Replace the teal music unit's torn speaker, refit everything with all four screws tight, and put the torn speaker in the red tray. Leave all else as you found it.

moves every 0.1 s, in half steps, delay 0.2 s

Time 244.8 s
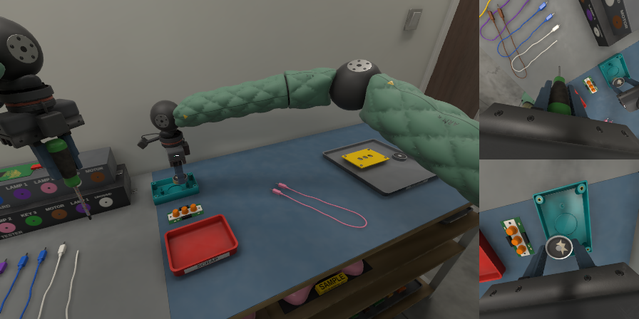C531 R445608402500600500460500592049e573532389 L411560341500600500542500591029e390532220

R615498456e592492520
R602500459e580496515
R586508466e562504511
R561524477e538514510
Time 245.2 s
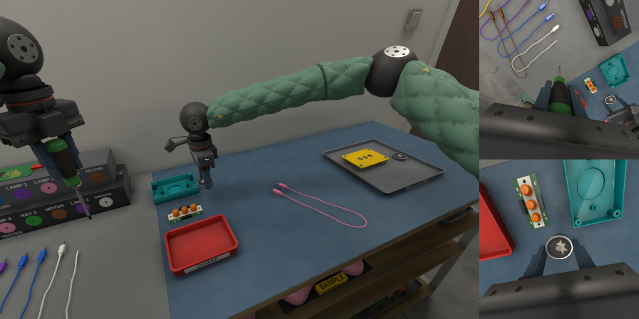C531 R470607393500600501460499592049e595526394 L411560341500600500542500591029e390532219

R536542487e513526510
R515554494e494532511
R507550498
R504536498
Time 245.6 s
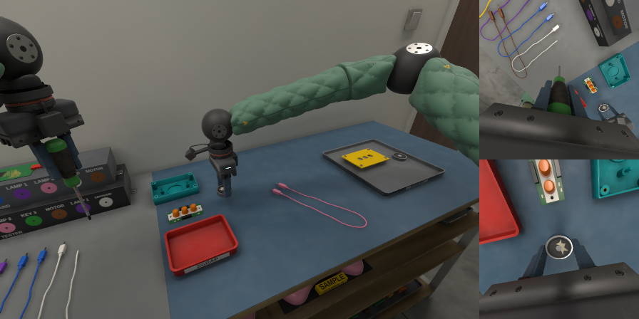C531 R483613387500600500460500592049e606527395 L411560341500600500542500591029e390532219

R503520500
R501506498
hold
hold
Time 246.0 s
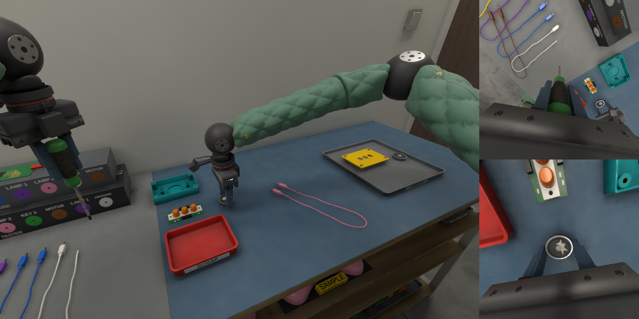C531 R484621388501600500460500592049e605531397 L411560341500600500542500591029e390532219

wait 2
R503498500500502500508
hold
R503496500502500501510
hold
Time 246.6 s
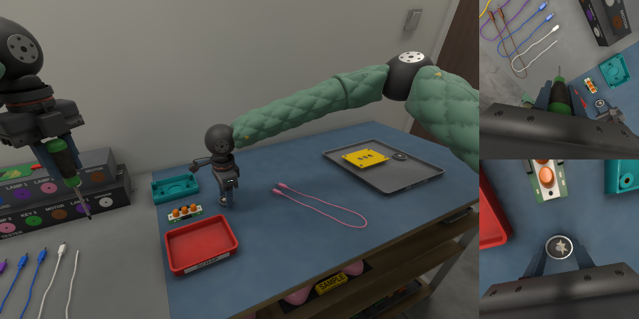C531 R483621387501600500460500592049e605531397 L411560341500600500542500591029e390532219

hold
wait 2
R503498500499500502493
hold
R503498500500500500500
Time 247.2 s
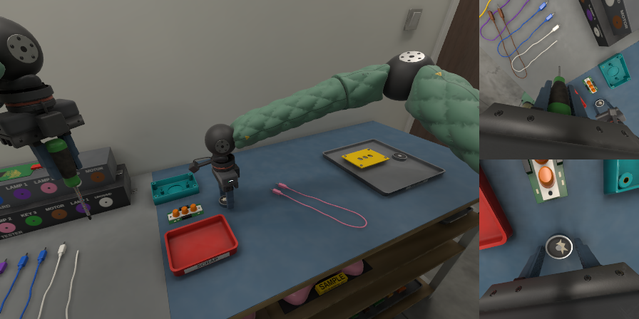C531 R484621387500600500460500592059e605531397 L411560341500600500542500591029e390532219

hold
hold
R501496498500500500510
hold
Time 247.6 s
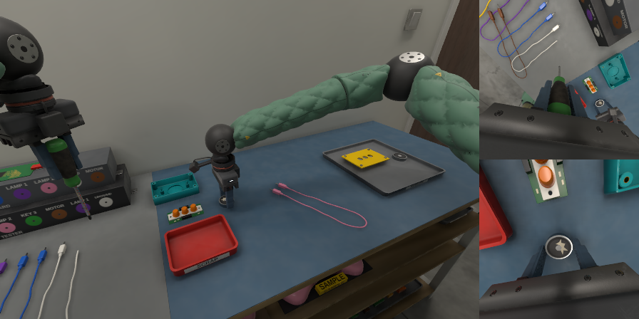C531 R484622388500600500460500592052e605531397 L411560341500600500542500591029e390532219

hold
hold
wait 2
R504470498
R507440501
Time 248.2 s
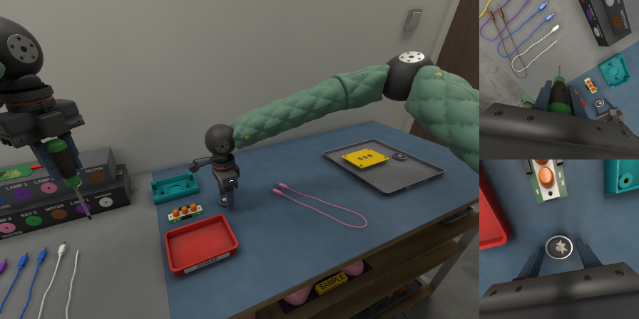C531 R483621387500600500460500592062e605531397 L411560341500600500542500591029e390532219

R522418505
R541418512e536472493
R568432521e559478496
R590454528e581494501
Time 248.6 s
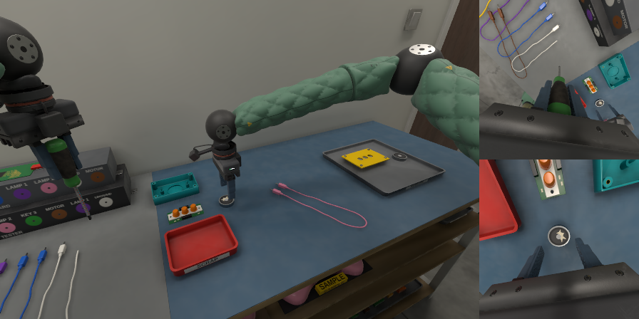C531 R486609388500600500460500592062e609527396 L411560341500600500542500591029e390532219

R612478536e598510502
R621492540e608518499
R622498539e608522496
R625498539e609524492
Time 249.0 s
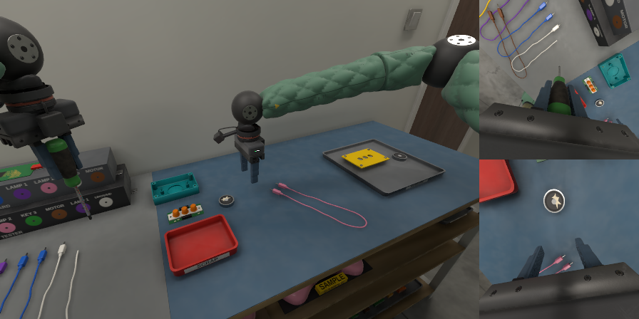C531 R505602395500600500460500592062e627523395 L411560341500600500542500591029e390532220

R625498539e607530488
R624498540e606532482
R624498540e603530477
R625496539e604534473
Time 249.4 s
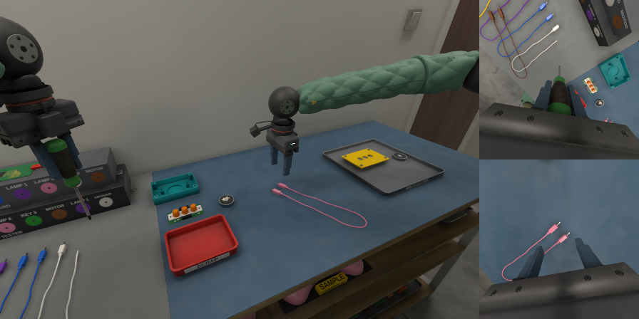C531 R531602403500600500460500592062e653527393 L411560341500600500542500591029e390532219

R626496541500502500500e599536469
R624498540e596540466
R624498540e591542463
R624498537e585542461
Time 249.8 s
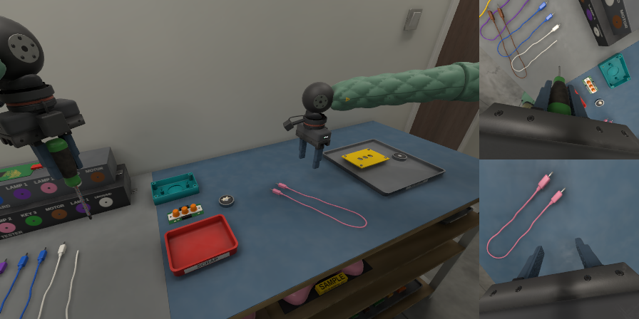C531 R557602412499600500461500592062e677534386 L412560341500600500542500591029e390532219

R621498538e579542458
R622496539e575544457
R624498540e572546455
R622496539e563544456
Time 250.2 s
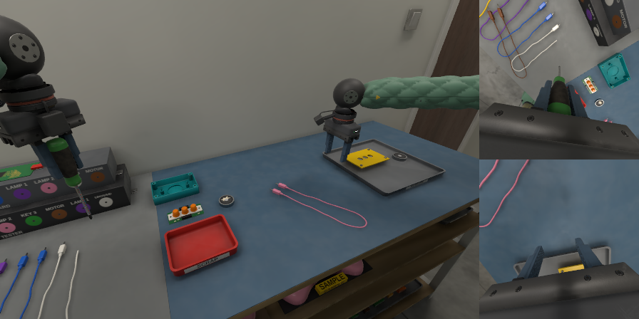C531 R582602421499600500461500592062e698543376 L412560341500600500542500591029e390532220

R622496536e559546455
R621496538e552544457
R622496539e545540459
R622496539
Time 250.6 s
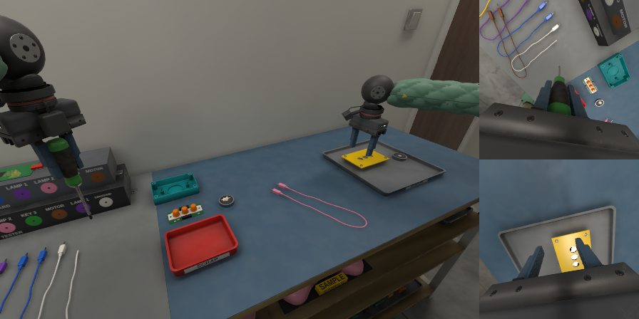C531 R608602429499600500461500592062e715554365 L412560341500600500542500591029e390532220

R622496539
R622496539
R619496536
R613498534
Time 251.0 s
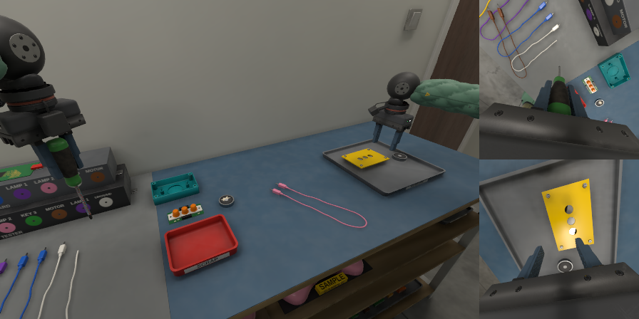C531 R633602438499600500461500592062e725564355 L412560341500600500542500591029e390532220

R588508527
R562522519
R532536511
R513542503
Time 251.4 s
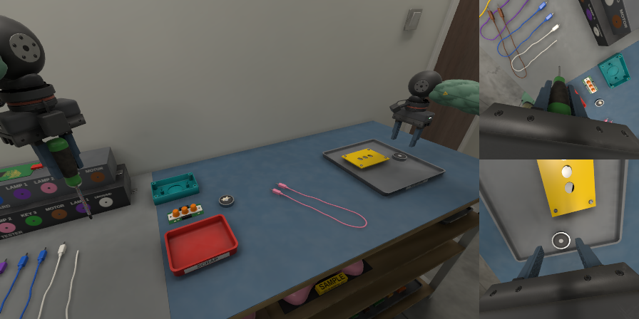C531 R654604445499600500461500592062e731571348 L412559341500600500542500591029e390532220

R503528500501502498500
R500510497
hold
hold
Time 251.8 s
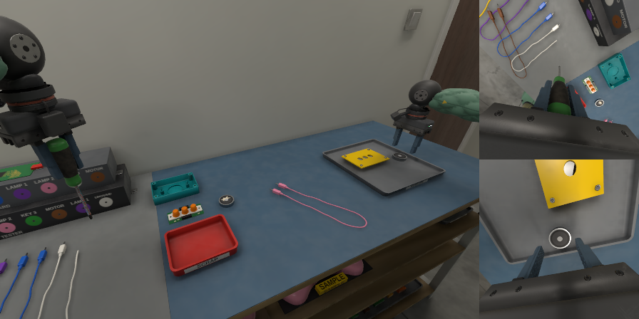C531 R658611446500600500462500592062e733573346 L412560341500600500542500591029e390533220

hold
hold
R497496498
R495494496
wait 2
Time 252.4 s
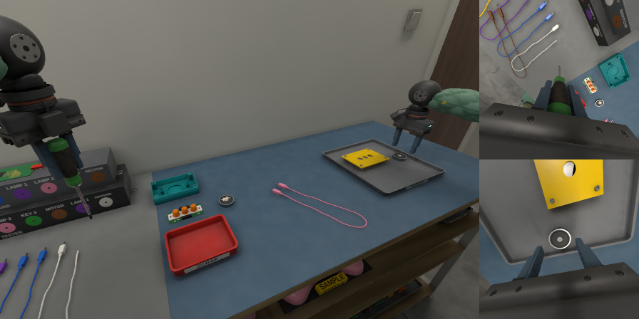C531 R657611446500600500462500592062e733572346 L412560341500600500542500591029e390532220

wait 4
R498516499
R499534502
R500544500
R501538498
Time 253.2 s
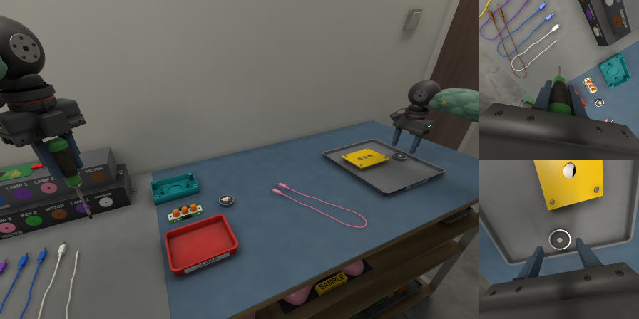C531 R657612446500600500462500592062e733572346 L412560341500600500542500591029e390532220

R500522497
hold
hold
R500494497500500500483
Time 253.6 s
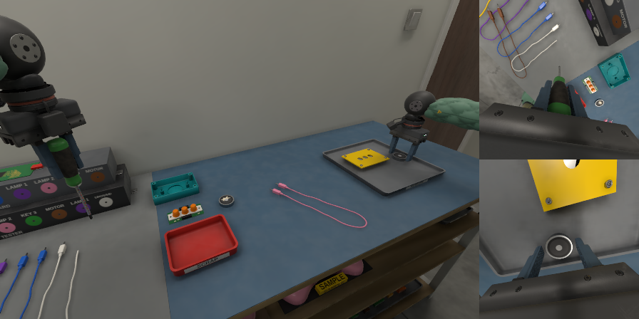C531 R657620447500600500462500592062e733573345 L412560341500600500542500591029e390532220

hold
hold
hold
hold
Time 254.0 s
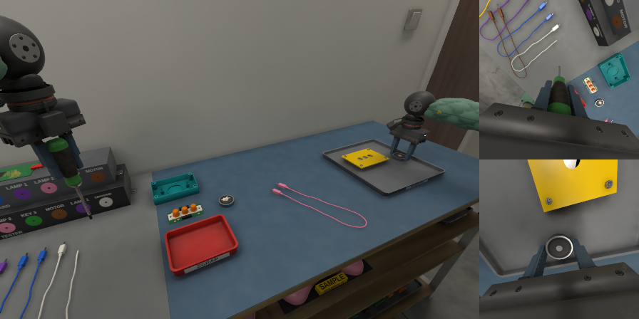C531 R657620447500600500462500592049e733573345 L412560341500600500542500591029e390532220

R500496497500500500494
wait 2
R500468497
R495438496
R481414495
R463412491
R434428486
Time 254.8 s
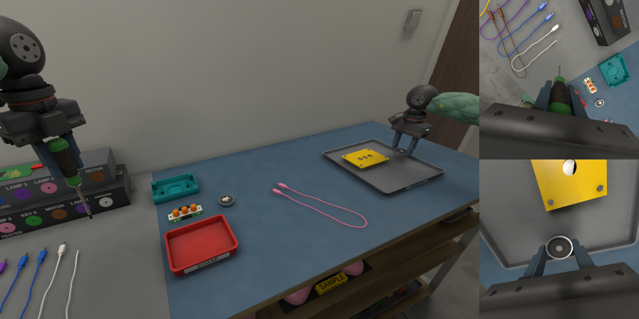C531 R656613447500600500462500592049e733572346 L412560341500600500542500591029e390532220

R411452480e464456545 Le501504511
R389474478500498500500
R370484473
R364490471
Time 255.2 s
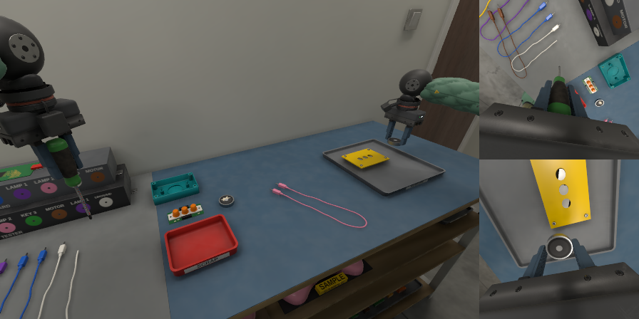C531 R643601444500600500462500592049e728567351 L412560341500600500542500591029e390533220

R372500472
R373498473e430444562
R372496475e426442561
R370494473e416442564
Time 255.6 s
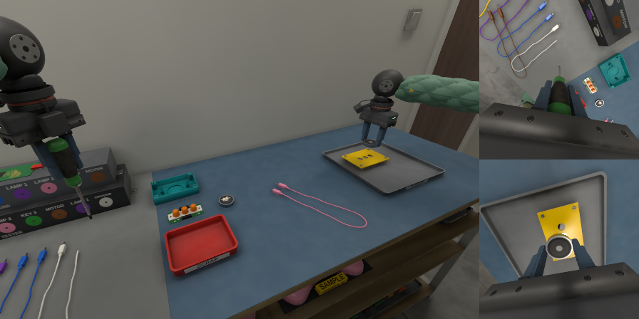C531 R615600439501600500461500592049e718557362 L412560341500600500542500591029e390533220

R373496473e413450561
R372496475e406452560
R372498475e399456560
R370496473e393458558
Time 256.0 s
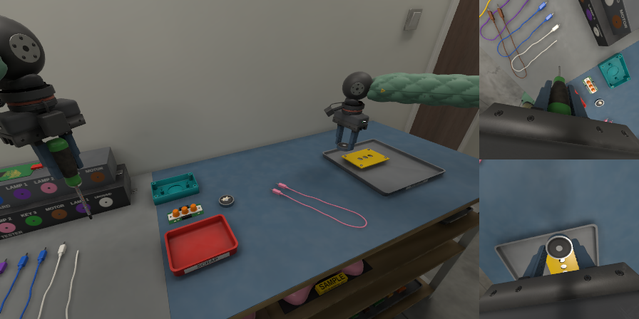C531 R589600433500600500461500592049e703546373 L412560341500600500542500591029e390532220

R373496473e391462554
R370496473e383462550
R370496473e380470548
R372496475e377474542
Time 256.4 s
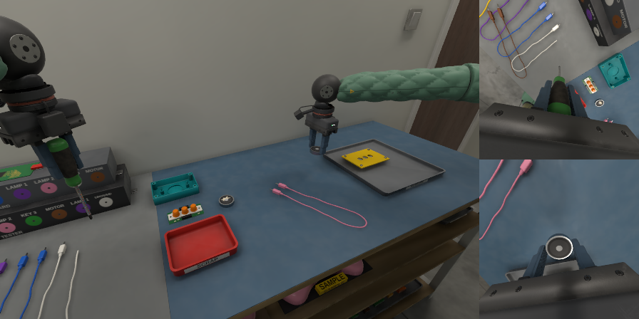C531 R562600428501600500461500592049e684537384 L412560341500600500542500591029e390532220

R375496474e378480538
R372496475e371480533
R372496475502498501500e367484529
R375496474e369490523
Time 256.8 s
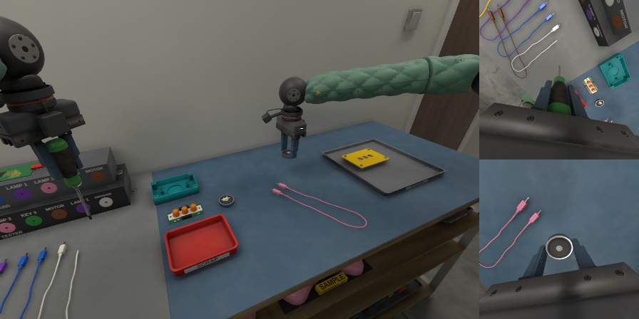C531 R535600423500600500461500592049e660530391 L411560341500600500542500591029e390533220

R375496474e368494518
R372498475e364498514
R375496474e366502508
R376496476e365506502
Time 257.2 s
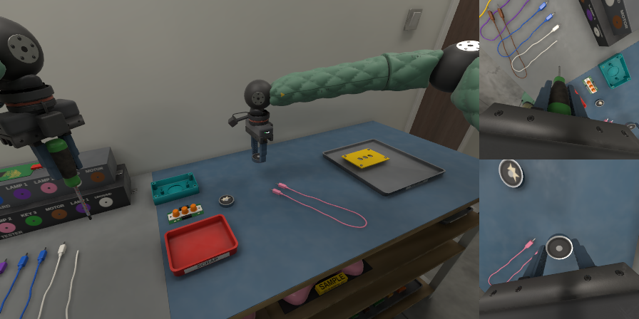C531 R508600418501600500460500592049e635526395 L411560341500600500542500591029e390533219

R375498474e362512497
R376496476e364514491
R378496477e363518486
R376496476e363524480
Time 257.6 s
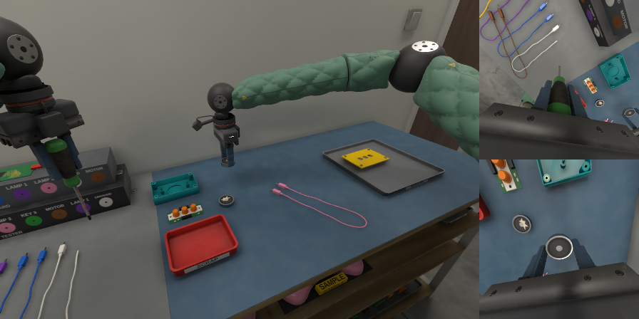C531 R484600413501600500460500592049e609525395 L411560341500600500542500591029e390532219

R378496477e362528474
R381500476e364532468
R389506478e369536465
R411524483e393546471
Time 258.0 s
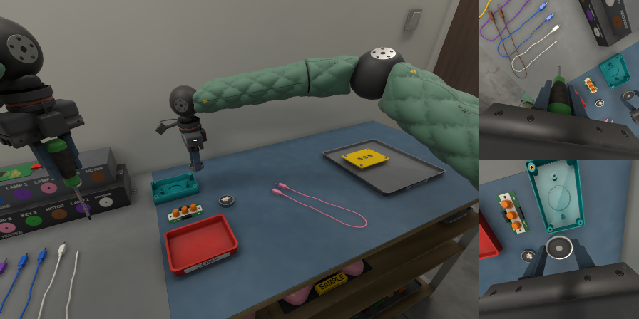C531 R455600408501600500460500592049e583527391 L411560341500600500542500591029e390532219

R440542488e419548479
R471554495
R490552500
R500532500
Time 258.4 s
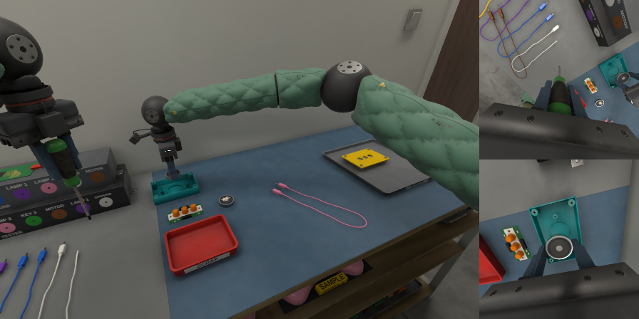C531 R437607404500600500460500592049e564533385 L411560341500600500542500591029e390532220

hold
hold
hold
hold
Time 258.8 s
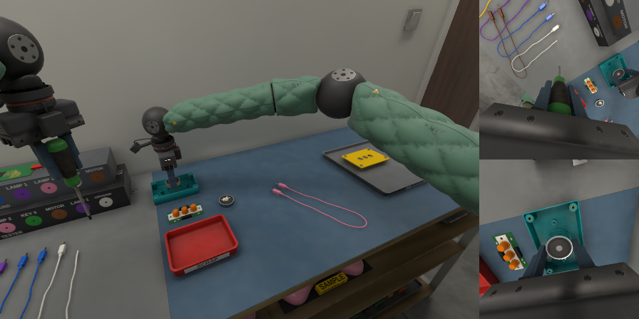C531 R437613404500600500460500592049e561537385 L411560341500600500542500591029e390532220

hold
R504498501
R507498501
R507498501
hold
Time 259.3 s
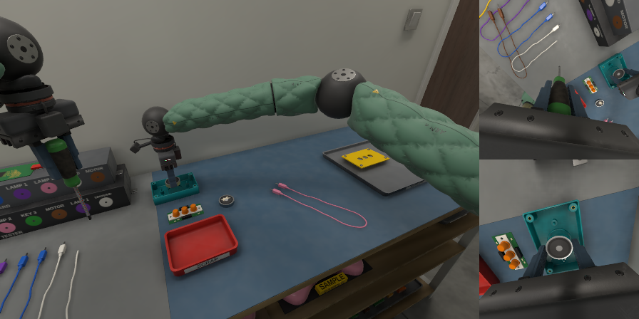C531 R437613404500600500460500592049e562537385 L411560341500600500542500591029e390532220

hold
hold
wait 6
R502508497
R501518496
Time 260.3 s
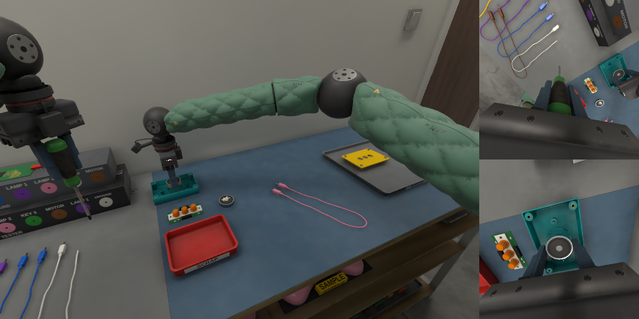C531 R437613404500600500460500592049e562537385 L411560341500600500542500591029e390532220

R502524497
R503520500
R503510500
hold
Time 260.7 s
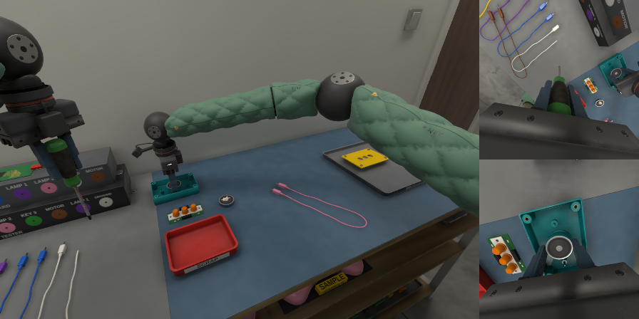C531 R437617404500600500460500592049e562539386 L411560341500600500542500591029e390532220

hold
R503496500
R503498500
R503502500
R503506500
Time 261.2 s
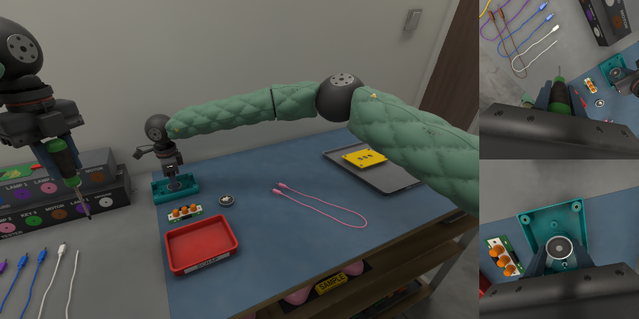C531 R437618404500600500460500592049e562539386 L411560341500600500542500591029e390532220

R503508500
R503508500
R503504500
R504496498
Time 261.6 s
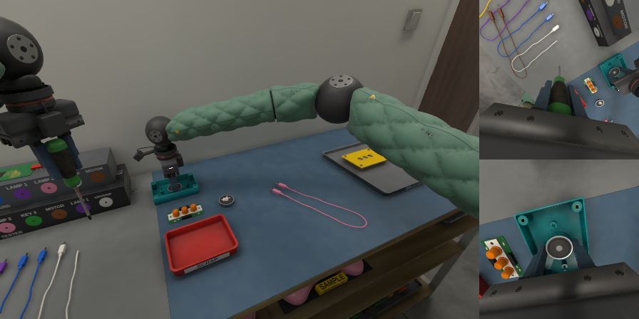C531 R437620404500600500460500592049e561540386 L411560341500600500542500591029e390532220

R503496500
R503496500
hold
hold
hold
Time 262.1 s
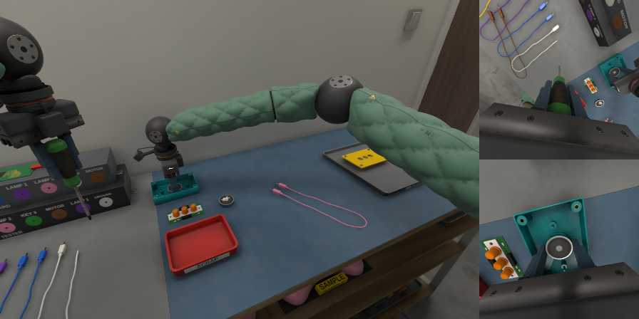C531 R437620404500600500460500592049e561541386 L411560341500600500542500591029e390532220

R503496500500500500508
hold
R501498498500500500510
R501498498500500500503
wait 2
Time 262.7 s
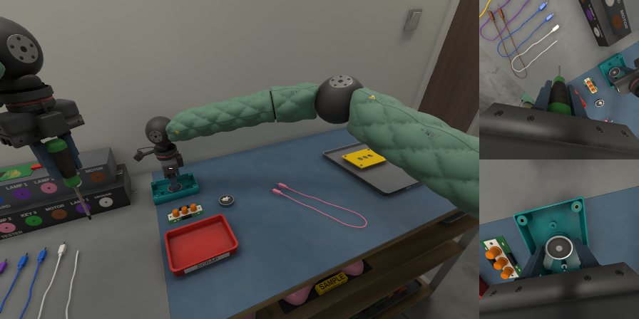C531 R437620404500600500460500592059e561541386 L411560341500600500542500591029e390532220

R503496500499500502510
hold
hold
hold
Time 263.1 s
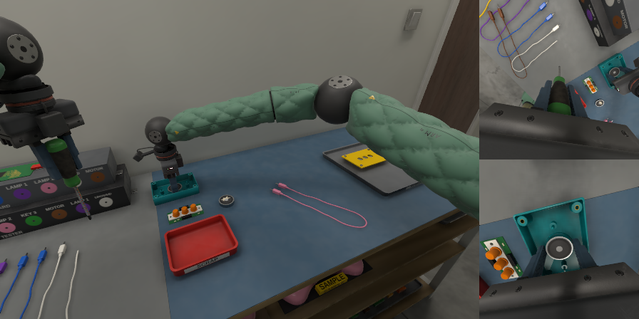C531 R437620404500600500460500592052e561541386 L411560341500600500542500591029e390532220

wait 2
R504470498
R505446497
R510438487
R517450472
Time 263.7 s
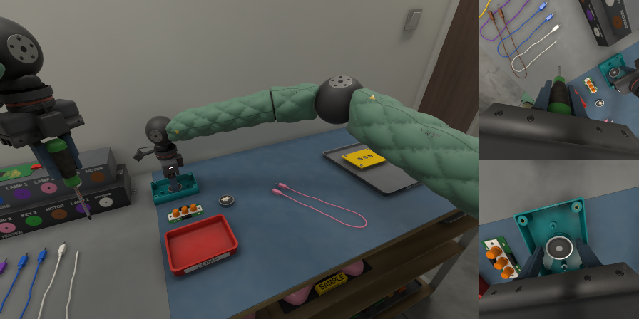C531 R437619404500600500460500592062e562540386 L411560341500600500542500591029e390532220

R528468448
R540486427
R551494410e529476505
R555498403e527478504
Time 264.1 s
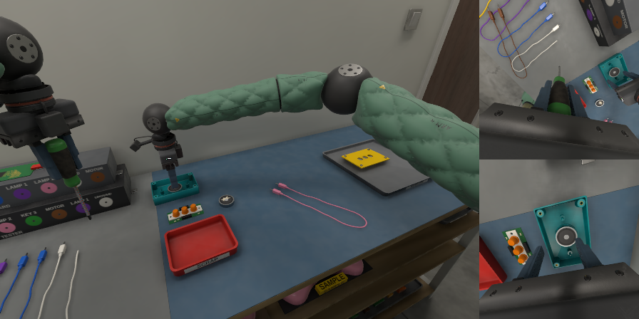C531 R439610400500600500460500592062e566534386 L411560341500600500542500591029e390532220

R546498417
R534504438
R519514467
R510524485
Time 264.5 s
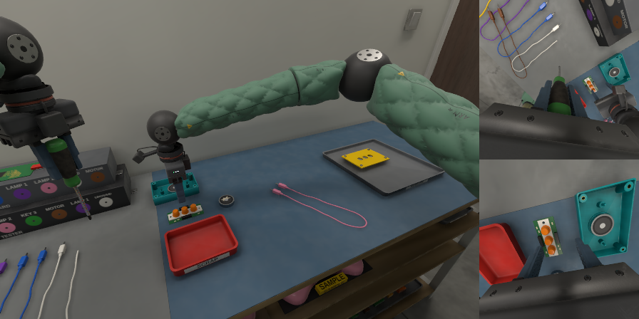C531 R450609380500600500460500592062e575527388 L411560341500600500542500591029e390532220

R504520495
hold
hold
hold
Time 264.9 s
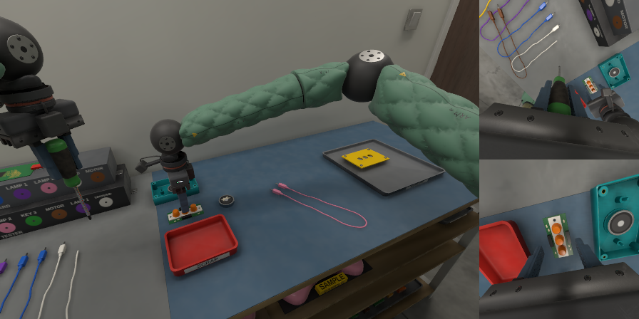C531 R452613376500600500460500592062e576528388 L411560341500600500542500591029e390532220

hold
hold
R503498500
hold
hold
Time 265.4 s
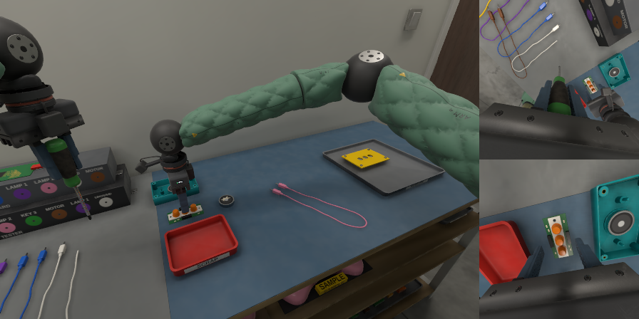C531 R452613376500600500460500592062e576528388 L411560341500600500542500591029e390532220

hold
R503516500
R503536500
R501546498
R501540498
R503522500
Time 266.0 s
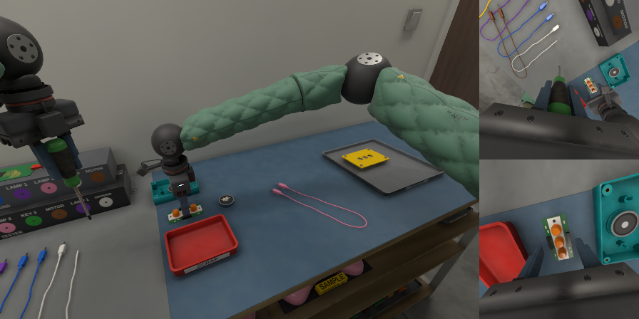C531 R452617376500600500460500592062e575530389 L411560341500600500542500591029e390532220

hold
hold
R502496497500500500483
hold
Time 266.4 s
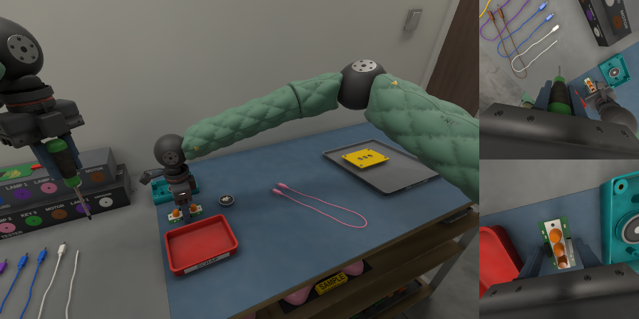C531 R452623376500600500460500592062e574533390 L411560341500600500542500591029e390532220

R503498500
R503498500500500500493
hold
R503498500
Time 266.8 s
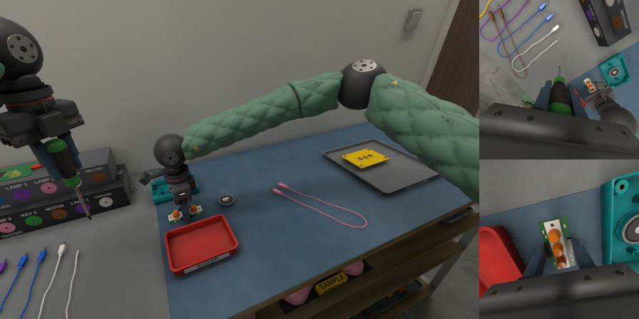C531 R452623376500600500460500592049e574533390 L411560341500600500542500591029e390532220

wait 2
R502474501
R501450506e491486493
R495438516
R486440530
R474462551
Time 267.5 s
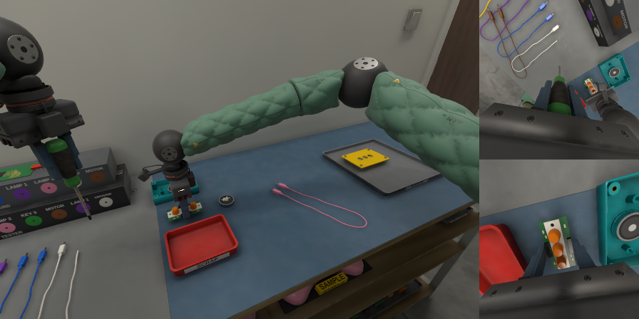C531 R452620376500600499460501592049e575531389 L411560341500600500542500591029e390532220

R463478573
R457492586
R457496589
R465496577
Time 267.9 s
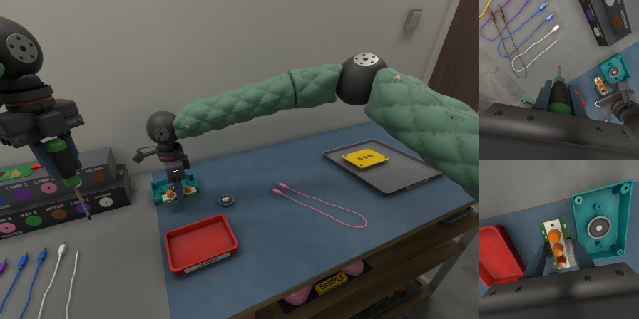C531 R446610386500600499460501592049e571530388 L411560341500600500542500591029e390532220

R475500557e450530486
R485508532
R496518515
R500516503
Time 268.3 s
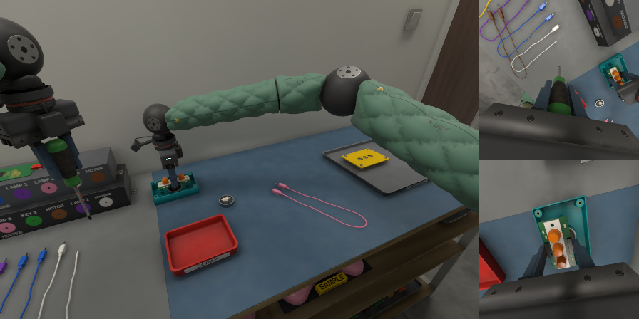C531 R438610402500600499460501592049e564536386 L411560341500600500542500591029e390532220

R502504501
hold
hold
hold
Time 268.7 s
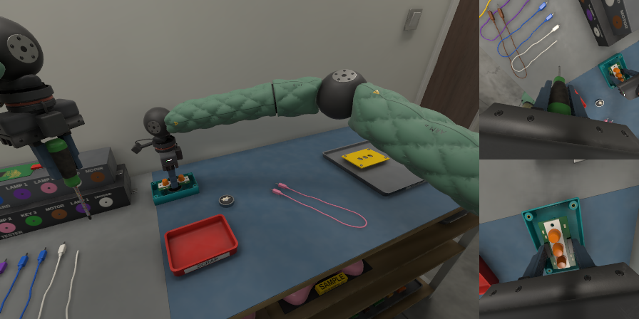C531 R437613404500600500460500592049e562537386 L411560341500600500542500591029e390532220

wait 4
R503498500
R502500501
R502502501
R503502500
R503502500
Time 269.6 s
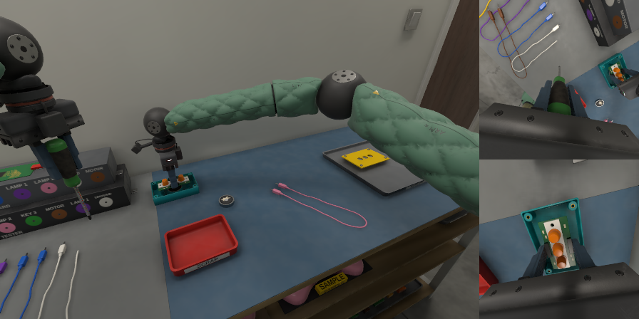C531 R437614405500600500460501592049e562538386 L411560341500600500542500591029e390532220

R503502500
hold
hold
hold
